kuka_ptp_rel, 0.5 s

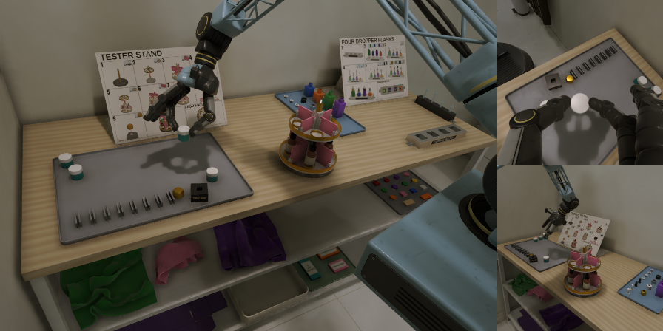R joints 2 55 10 77 26 67 -52, 786 194 175, -29 51 -81, 76 64 13, 29, tips 0 -28 175, 30 97 176, 0 25 177, -30 103 173. Torso joints 584. Camera 40 601 684, 60 -53 -60, -60 -79 10

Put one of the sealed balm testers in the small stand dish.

PTP_REL {A1 7.77, A2 -3.61, A3 -2.47, A4 1.55, A5 -3.20, A6 6.97, A7 -8.38}
GRIP(14.5)
